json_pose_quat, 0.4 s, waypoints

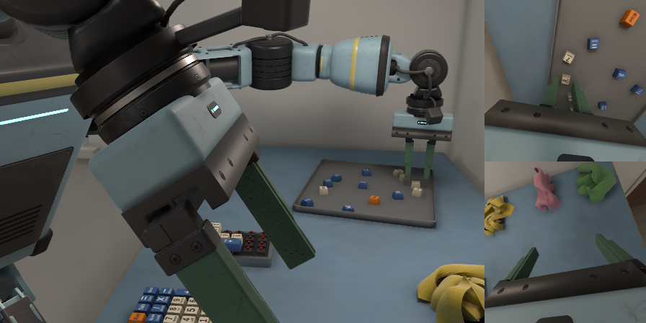R 690 -207 209, 52 22 -83, 39 -92 1, 110. L 572 620 38, 0 0 -100, -98 -21 0, 25. Base. Camera 805 -443 363, -50 82 -28, 85 52 1
{"right": {"position": [0.690, -0.207, 0.209], "rotation": [0.056, -0.936, -0.190, -0.290], "gripper": 0.110}, "left": {"position": [0.572, 0.620, 0.038], "rotation": [0.001, 0.778, -0.628, 0.002], "gripper": 0.025}, "base": [0.000, 0.000, 0.000]}

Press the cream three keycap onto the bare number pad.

{"right": {"position": [0.690, -0.207, 0.210]}, "left": {"position": [0.573, 0.619, 0.019], "rotation": [0.000, 0.775, -0.632, 0.002]}}
